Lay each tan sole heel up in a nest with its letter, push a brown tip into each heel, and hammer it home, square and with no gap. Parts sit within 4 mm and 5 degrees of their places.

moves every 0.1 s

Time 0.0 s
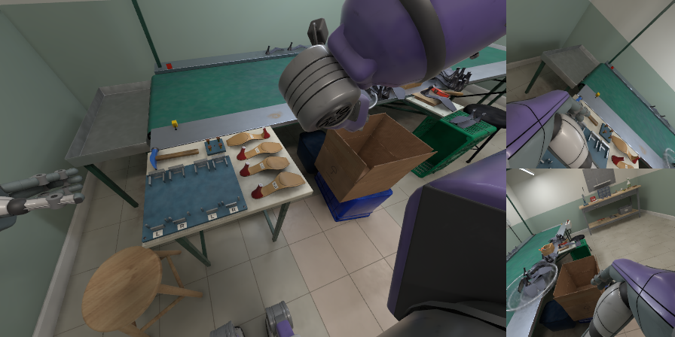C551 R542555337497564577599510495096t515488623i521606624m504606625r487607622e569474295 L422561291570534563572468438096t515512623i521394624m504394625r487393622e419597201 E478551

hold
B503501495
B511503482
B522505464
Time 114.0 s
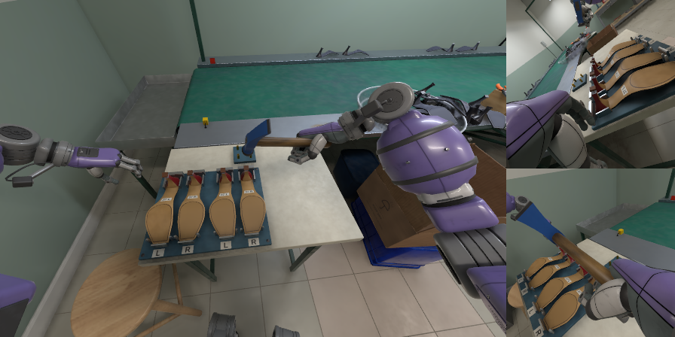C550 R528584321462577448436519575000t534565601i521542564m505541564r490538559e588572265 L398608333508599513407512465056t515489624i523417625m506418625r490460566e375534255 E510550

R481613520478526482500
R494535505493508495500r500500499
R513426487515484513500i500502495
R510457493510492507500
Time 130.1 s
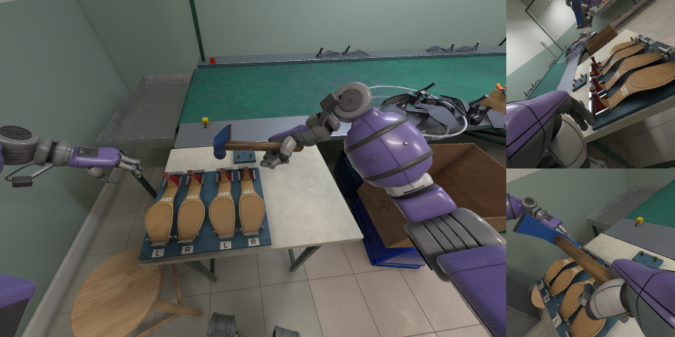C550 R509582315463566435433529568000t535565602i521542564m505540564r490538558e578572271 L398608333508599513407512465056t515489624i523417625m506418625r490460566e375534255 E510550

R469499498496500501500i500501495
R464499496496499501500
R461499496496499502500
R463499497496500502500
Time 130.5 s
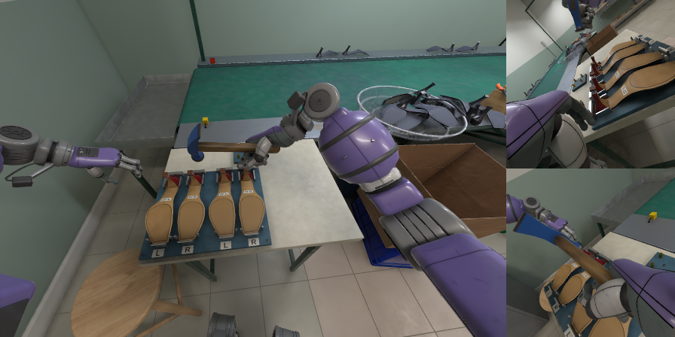C550 R494582314463561430432534565000t535565602i521542564m505540564r490538558e569572276 L398608333508599513407512465056t515489624i523417625m506418625r490460566e375534255 E510550

R469499497497500501500
R476509500497502499500t499503498
R474562510493515487500i500501494
R472610519488528475500
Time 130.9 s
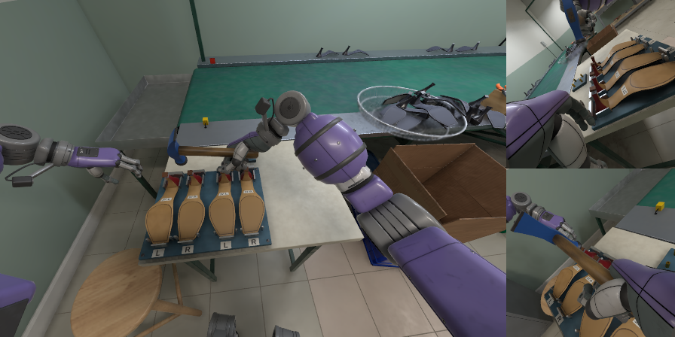C550 R481592315462559428441544567000t535565602i521542564m505541564r490538559e560574277 L398608333508599513407512465056t515489624i523417625m506418625r490460566e375534255 E510550

R491546507496512490500t499503498
R516430489509484517500e523489503
R515442490508487513500
R491545507496511490500
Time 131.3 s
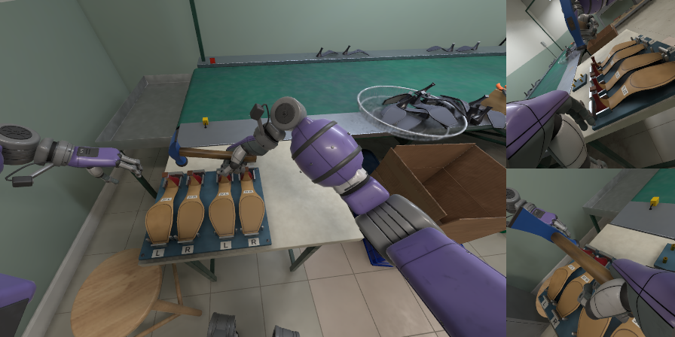C550 R482590315462559429441543568000t535566602i520542563m505541564r490538559e561574278 L398607333508599513407512465056t515489624i523417625m506418625r490460566e375534255 E510550

R485572511492516485500i500502496
R505477496503494506500t499502498
R519422488509483518500m500499500
R502498499501500500500
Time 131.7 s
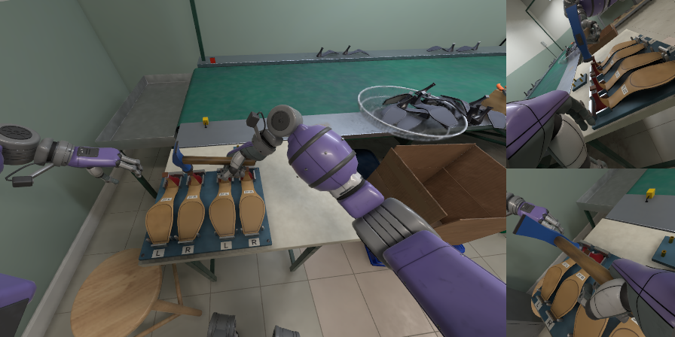C550 R482591315461559429440543568000t535565601i520542564m505540564r490538559e561574277 L398608333508599513407512465056t515489624i523417625m506418625r490460566e375534255 E510550

R483580513492519482500
R494521503497504496500i501502496e498503498
R517421487509481519500m500501500e524486506
R512459493505491509500e514493502
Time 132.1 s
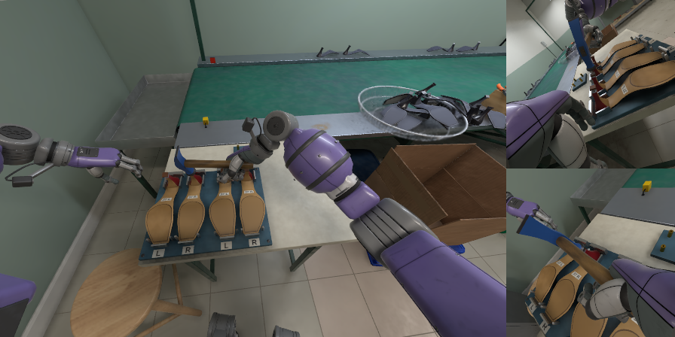C550 R482592315462558428441545568000t535565601i521542564m505540564r490538559e561574277 L398608333509599513407512465056t515489624i523417625m506418625r490460566e375534254 E510550

R486567511493517485500e481510496
R487559509493513488500t499502499
R510452492506488511500m500500499
R518428489509484516500
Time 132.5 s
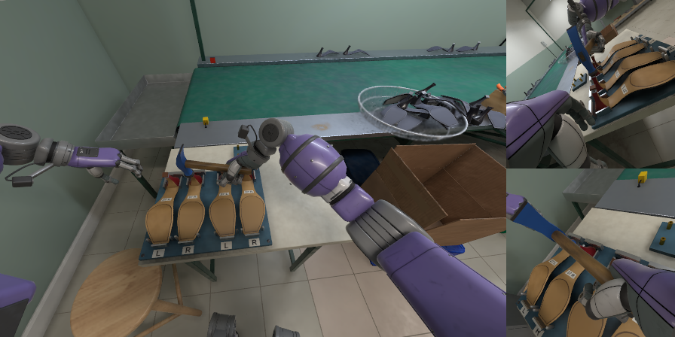C550 R481598316461558429447549569000t535565601i521542564m505541564r490538559e560575276 L398608333509599513407513465056t515489624i523417625m506418625r490460566e376534254 E510550

R497519502499505496500
R483580512491518483500t499502499
R499499499500499501500
R518420486509481519500e523486505
